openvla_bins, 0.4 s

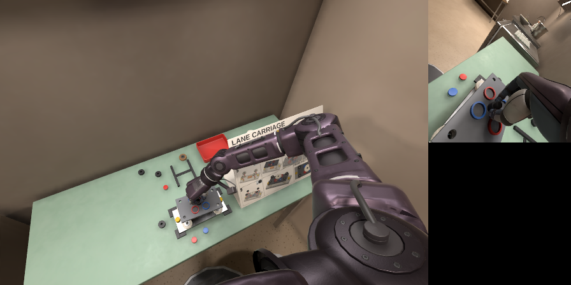R -56 207 676, 0 62 78, -91 33 -26, 6, tips 13 26 104, 13 51 105, 6 38 53, -8 35 47, -18 35 43. Base. Camera 759, 0 -62 -78

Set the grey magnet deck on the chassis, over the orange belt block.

129 133 133 127 124 123 0 128 128 128 128 128 128 128 128 128 128 128 128 128 128 128 128 128 128
